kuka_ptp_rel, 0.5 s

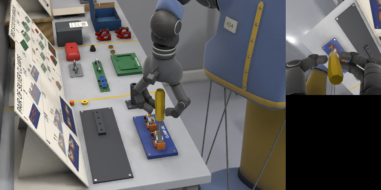R joints 141 1 -127 116 -41 32 -92, 594 110 134, 3 -5 -100, 41 -91 6, 30, tips 0 -27 158, 15 26 160, -15 25 160. Torso joints 515. Base. Camera 1287 977 813, -52 -70 -49, -80 60 -2

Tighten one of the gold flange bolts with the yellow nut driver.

PTP_REL {A1 4.10, A2 -1.44, A3 -4.68, A4 2.37, A5 8.98, A6 -2.81, A7 -50.79}
GRIP(29.6)
SET_torso({t1 1.0})
